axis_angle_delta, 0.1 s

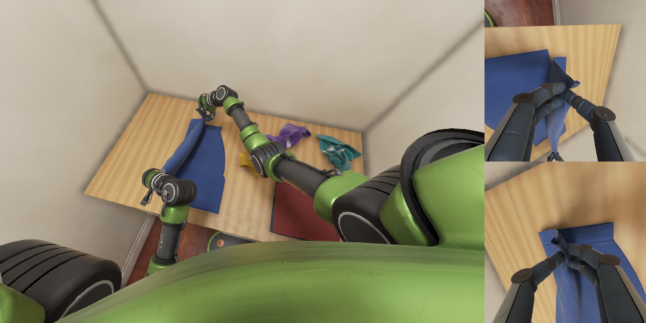R 741 50 933, 21 27 -94, -48 -81 -34, 1, tips 0 -8 145, 12 10 146, -12 10 146. L 387 262 1017, 36 36 -86, 51 70 51, 0, tips 0 4 145, 12 -8 146, -12 -9 146. Base. Head -12 64. Camera 94 -12 1662, 43 -9 -90, -21 -98 0

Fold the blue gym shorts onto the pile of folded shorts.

right position: -0.2 -0.6 -0.1; rotation: 0.89 -0.45 0.09 5.7; gripper: 0.0; thumb: 0.0 2.9 -1.8; index: 0.0 -2.3 -1.1; middle: 0.0 -2.4 -1.2
left position: -1.7 -3.0 0.3; rotation: 0.76 -0.58 -0.29 8.6; thumb: 0.0 -2.9 -2.0; index: 0.0 2.3 -1.2; middle: 0.0 2.3 -1.2
base: 0.0 0.0 0.0
